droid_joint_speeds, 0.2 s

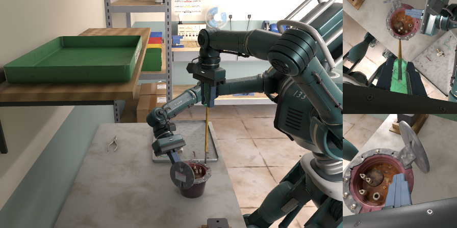R joints 81 15 -91 61 -50 74 -92, 495 39 100, -37 62 -69, 80 59 10, 0. L joints 138 10 -112 87 -41 85 94, 400 -1 333, 0 0 -100, 49 -87 0, 23. Torso joints 351. Base. Camera 568 956 703, -4 -92 -39, -100 5 -1

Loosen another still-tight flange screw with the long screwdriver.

[0.00, 0.00, 0.00, -0.01, 0.00, 0.01, 0.00, 1.00, -0.24, 0.08, 0.33, -0.03, -0.27, 0.22, -1.81, 1.00, -0.002, 0.000, 0.000, 0.00]
